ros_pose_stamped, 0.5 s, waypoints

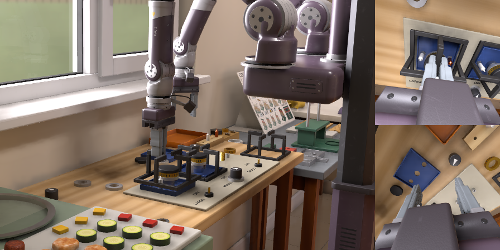R 494 -192 141, -1 0 -100, -61 -79 0, 65. L 368 176 107, -1 0 -100, -1 -100 0, 10. Base. Camera -432 1540 514, 45 -87 -21, -88 -47 3
right_pose: {position: {x: 0.4937, y: -0.1923, z: 0.1415}, orientation: {x: -0.946, y: 0.325, z: 0.004, w: 0.001}}
right_gripper: {position: 0.0650}
left_pose: {position: {x: 0.3679, y: 0.1763, z: 0.1066}, orientation: {x: -1.000, y: 0.004, z: 0.004, w: 0.001}}
left_gripper: {position: 0.0095}
base: {forward: 0.0000, left: 0.0000, turn_left: 0.000}

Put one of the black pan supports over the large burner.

right_pose: {position: {x: 0.4932, y: -0.1922, z: 0.1416}, orientation: {x: -0.947, y: 0.320, z: 0.003, w: -0.003}}
left_pose: {position: {x: 0.3671, y: 0.1750, z: 0.0992}, orientation: {x: -1.000, y: 0.004, z: 0.004, w: 0.003}}
left_gripper: {position: 0.0003}
base: {forward: -0.0007, left: 0.0007, turn_left: 0.000}
